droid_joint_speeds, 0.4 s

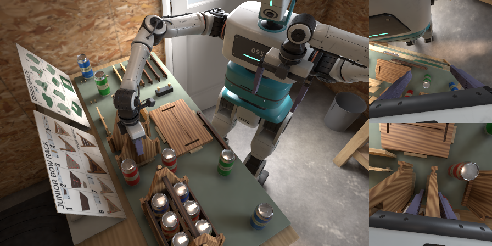R joints 106 20 -123 55 -61 77 -129, 608 -215 130, 0 0 -100, 41 91 0, 44. L joints 138 41 -93 122 -45 94 -98, 273 137 334, 0 0 -100, 0 100 0, 128. Torso joints 389. Base. Camera 945 258 967, -50 -37 -78, -60 80 0

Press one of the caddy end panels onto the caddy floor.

[0.00, 0.00, 0.00, 0.00, 0.00, 0.00, 0.00, 1.00, 0.00, 0.00, 0.00, 0.00, 0.00, 0.00, 0.00, 0.00, 0.000, 0.000, 0.000, 0.000]
